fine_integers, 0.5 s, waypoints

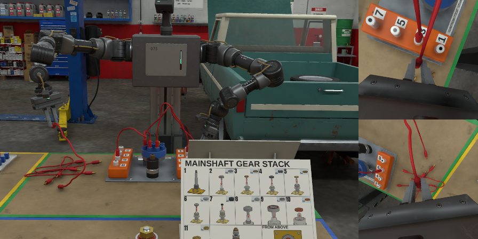R 573 -472 270, 2 21 -98, 58 -80 -16, 15. L 372 169 95, 9 -41 -91, -99 -14 -4, 15. Base. Camera 2073 -21 697, -96 5 -26, 4 100 2
57279,-47202,26952,-28020,-8906,-1225,1516,37183,16906,9490,21381,-18776,4980,1517,0,0,0

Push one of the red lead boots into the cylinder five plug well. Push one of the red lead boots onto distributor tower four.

54774,-49921,36486,-24179,-1210,-2216,41,38018,16760,10618,21515,-17110,6901,0,-5,-2,-2
